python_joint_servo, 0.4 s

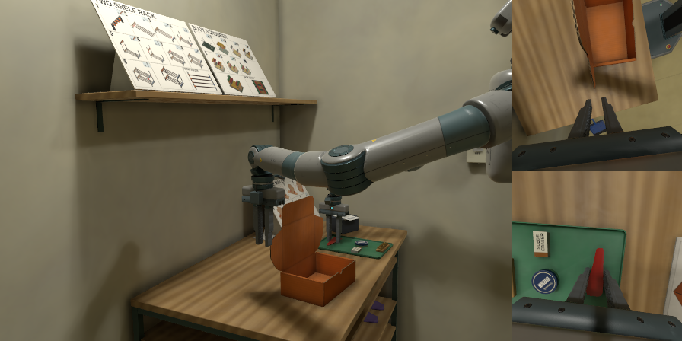R joints 57 33 -71 47 70 -71 -67, 710 -412 842, 0 0 -100, 98 -19 0, 33. L joints 67 31 -67 70 68 -93 -65, 729 273 1029, 0 0 -100, -99 17 0, 24. Torso joints 904. Base. Camera 188 1375 1412, 45 -88 -13, -89 -45 -2
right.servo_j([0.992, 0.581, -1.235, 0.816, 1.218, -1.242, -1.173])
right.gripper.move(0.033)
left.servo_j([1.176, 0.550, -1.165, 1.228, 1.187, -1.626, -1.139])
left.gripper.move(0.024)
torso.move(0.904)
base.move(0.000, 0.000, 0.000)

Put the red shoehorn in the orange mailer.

right.servo_j([1.019, 0.618, -1.251, 0.892, 1.232, -1.280, -1.133])
right.gripper.move(0.027)
left.servo_j([1.176, 0.549, -1.165, 1.227, 1.187, -1.626, -1.140])
